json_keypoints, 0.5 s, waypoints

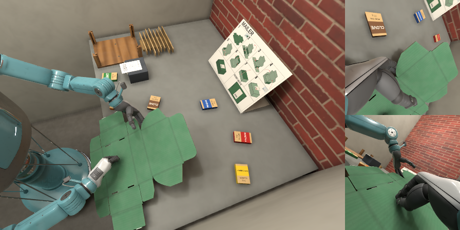R 536 -76 810, 36 55 -75, 61 48 64, 0, tips 14 39 123, 22 47 125, 4 45 122. L 659 27 900, 38 -91 -14, -44 -31 84, 78, tips 16 -1 124, 21 -94 125, 4 -93 125. Base. Camera 730 -331 1617, 10 49 -87, 99 -11 5
{"right": {"points": [492.4, -141.6, 899.9, 529.8, -80.4, 803.1, 541.9, -70.9, 815.9], "thumb": [13.8, 39.1, 122.7], "index": [21.9, 47.4, 124.6], "middle": [4.0, 45.4, 122.1]}, "left": {"points": [613.0, 136.3, 917.4, 637.0, 11.3, 941.4, 680.1, 42.0, 859.0], "thumb": [15.6, -0.6, 124.0], "index": [21.0, -93.8, 124.8], "middle": [4.2, -93.3, 125.3]}, "base": [0.0, 0.0, 0.000]}

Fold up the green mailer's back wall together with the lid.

{"right": {"points": [496.6, -140.6, 874.1, 534.7, -79.2, 777.8, 546.7, -69.7, 790.7], "thumb": [18.1, 66.1, 111.3], "index": [20.0, 33.4, 116.7], "middle": [4.1, 42.5, 120.5]}, "left": {"points": [602.6, 136.6, 913.6, 623.9, 15.0, 918.5, 661.8, 34.0, 878.6], "thumb": [16.6, -27.5, 123.6], "index": [20.2, -75.5, 125.6], "middle": [4.2, -85.1, 124.8]}, "base": [0.1, 0.1, 0.000]}
